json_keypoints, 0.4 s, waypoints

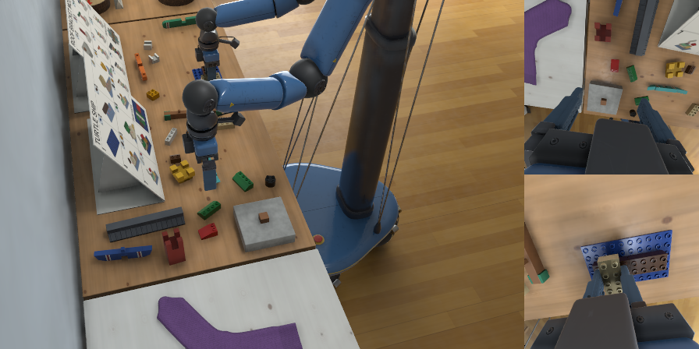R 393 -246 49, 0 0 -100, 1 -100 0, 30. L 527 394 262, 0 0 -100, 0 -100 0, 94. Base. Camera 664 1343 1258, -19 -66 -73, -96 26 2
{"right": {"points": [392.9, -245.3, 168.6, 392.4, -220.5, 48.5, 392.9, -271.0, 48.7]}, "left": {"points": [527.4, 394.3, 382.3, 527.4, 337.3, 262.3, 527.4, 451.3, 262.3]}, "base": [0.0, 0.0, 0.000]}

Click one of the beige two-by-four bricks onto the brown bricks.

{"right": {"points": [392.8, -246.3, 157.4, 392.6, -234.9, 37.5, 392.9, -256.4, 37.4]}, "left": {"points": [527.5, 394.1, 382.3, 527.5, 337.1, 262.3, 527.5, 451.1, 262.3]}, "base": [0.1, 0.1, 0.000]}
